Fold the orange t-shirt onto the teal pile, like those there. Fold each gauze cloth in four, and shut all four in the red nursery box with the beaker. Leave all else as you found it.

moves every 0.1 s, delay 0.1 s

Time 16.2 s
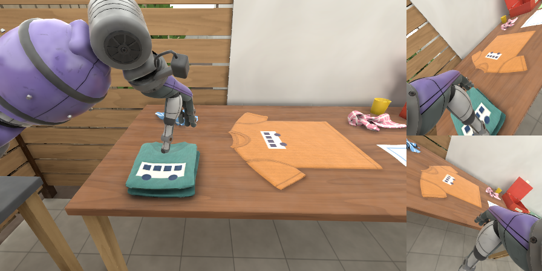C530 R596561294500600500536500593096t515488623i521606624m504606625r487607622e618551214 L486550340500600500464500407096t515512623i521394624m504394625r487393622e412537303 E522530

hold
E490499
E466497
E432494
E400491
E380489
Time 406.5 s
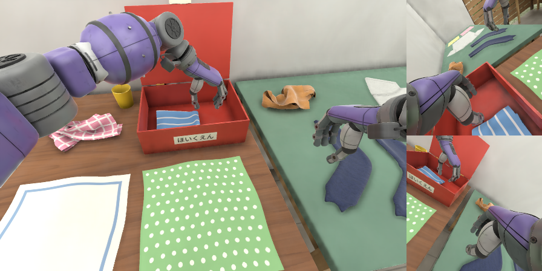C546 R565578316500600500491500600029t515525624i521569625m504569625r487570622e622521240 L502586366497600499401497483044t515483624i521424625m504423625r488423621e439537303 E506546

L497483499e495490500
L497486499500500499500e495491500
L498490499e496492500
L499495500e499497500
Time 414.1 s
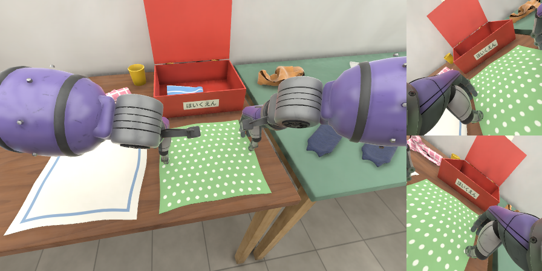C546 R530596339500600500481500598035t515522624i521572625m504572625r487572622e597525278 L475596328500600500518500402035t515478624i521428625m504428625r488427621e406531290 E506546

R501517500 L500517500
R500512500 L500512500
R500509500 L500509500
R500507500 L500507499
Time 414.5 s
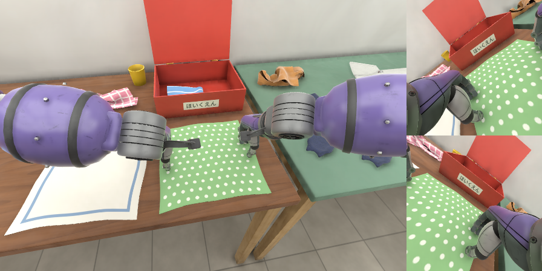C546 R530603339500600500482500598035t515522624i521572625m504572625r487572622e596528279 L475604328500600500518500402035t515478624i521428625m504428625r488427621e407535290 E506546

R500506500 L500505500
L500503500
R500504500 L500504500m500499500
hold
Rt500499500i499501500m500501501 Lm500499501
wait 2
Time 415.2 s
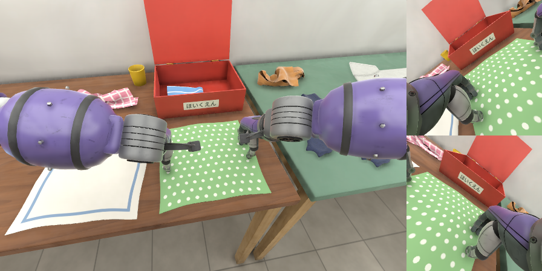C546 R530605340500600500482500598035t515521624i520572625m504571625r487572622e596530280 L475605328500600500518500402035t515479624i521428625m504428625r488427621e407537290 E506546

Rt500504500i500496500m500496500r501495500 Lt500495500i500505500m500504500r500505500
hold
Ri501496500m500496500r500495500 Li500505500m500505500r500505500
Rt500504500i500495500m500496500r500495500 Lt501495500i500505500m500504500r500505500
Rm500496500r500495500 Lt501495500i500505500m500504500r500505500
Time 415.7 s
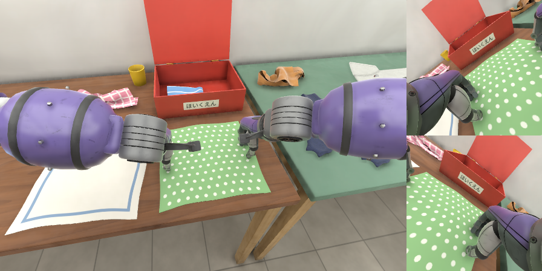C546 R530605339500600500481500598030t514523624i521568625m504568625r488567622e596530280 L475605328501600500518500402028t514476624i521433625m504432625r488432621e407537290 E506546

Rt501504500i500495500m500496500r500495500 Lt501495500i500505500m500504500r500505500
Rt501504500i500495500m500496500r500495500 Lt501494500i500505500m500504500r500505500
Rt501505500i500495500m500496500r500495500 Lt501494500i500506500m500504500r500505500
Ri500495500m500496500r500495500 Lt500494500i500506500m500504501r500505500
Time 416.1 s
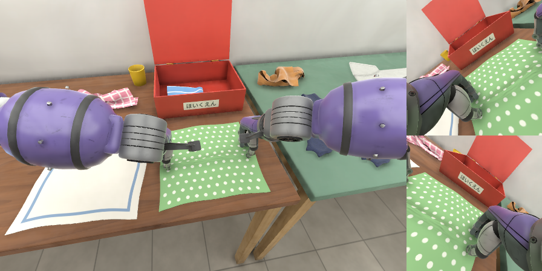C546 R530605340500600500481500598024t514525624i521564625m504563625r488562622e596530280 L475605328501600500518500402022t515473625i521437626m504436625r488438622e407537290 E506546

Rt500505500i500494500m500496501r500495500 Lt500493499i500507499m500504500r500505500
Rt500506500i500494500m500496501r500495500 Lt500492499i500506499m500505500r500505500
Rt500506500i500494500m500496501r500495500 Lt500497499i500503499m500506499r500505500
Rt500506500i500494500m500495500r500495500 Lm500505500r500505500
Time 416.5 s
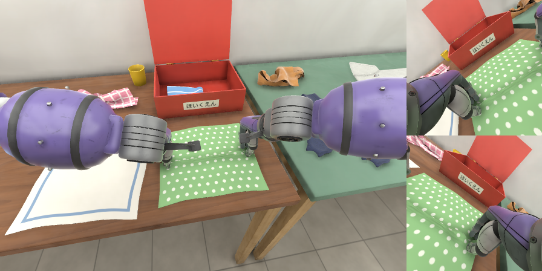C546 R530605340500600500481500598013t515529625i521557626m504558625r488555622e596530280 L475605328501600501518500402009t514467624i521442626m504443625r488445622e407537290 E506546

Rt500506500i500493500m500495500r500495500 Li500499500m500504500r500505500
Rt500506500i500493499m500495500r500494500 Lm500504500r500505500
Rt500507500i500493498m500495500 Lm500504500r500505500
Rt500508500m500495500 Lm500504500
